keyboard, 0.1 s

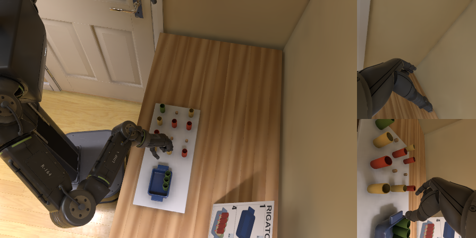R -32 1065 352, 29 85 -44, 85 -1 53, 30, tips 13 10 105, 13 69 105, 5 36 62, -8 34 55, -19 34 48. L -35 635 703, 79 34 -50, -46 -19 -87, 81, tips 13 10 103, 18 -89 104, 3 -89 105, -11 -90 102, -24 -88 86. Camera 1165, 2 91 42, 100 -2 0

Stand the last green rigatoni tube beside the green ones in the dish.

R> a2 f1 w23 q4 little 0 -1 1
